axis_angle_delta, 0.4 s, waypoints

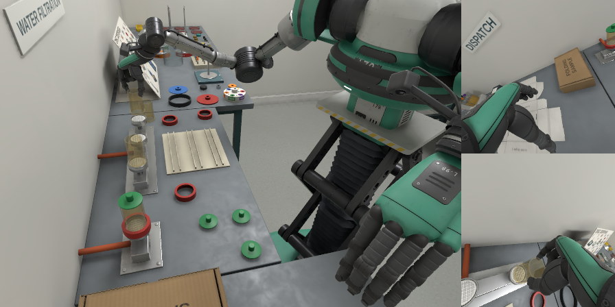R 465 -557 181, 1 -1 -100, 46 -89 1, 25, tips 14 18 125, 15 72 125, 7 45 63, -11 42 56, -22 42 51. L 440 270 287, 1 0 -100, -100 0 -1, 96, tips 15 12 123, 21 -106 124, 4 -106 125, -13 -107 122, -28 -104 102. Camera 714 330 585, -48 -64 -60, -82 57 3

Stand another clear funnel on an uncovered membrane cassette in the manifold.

right position: 0.1 0.0 -0.6; rotation: 0.99 -0.17 0.01 2.3; gripper: 1.0; thumb: 0.1 0.9 -0.1; index: 0.1 -0.9 -0.2; middle: 0.0 0.0 0.0; ring: 0.0 0.0 0.0; little: 0.1 -0.1 0.1
left position: 0.0 0.0 0.0
